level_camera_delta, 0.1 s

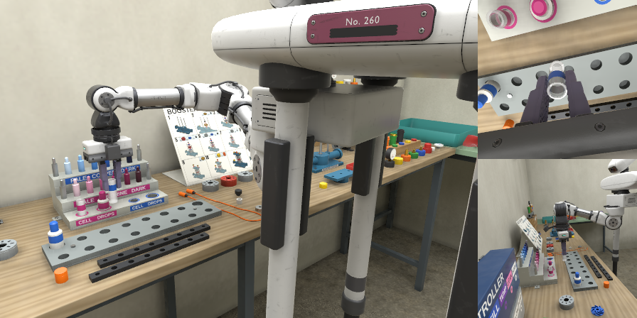R -334 318 857, 0 100 -1, 78 0 63, 21. Base. Camera 1292, 0 28 96, 100 0 0

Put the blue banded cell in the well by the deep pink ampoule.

R507504556500500500496 B500500500
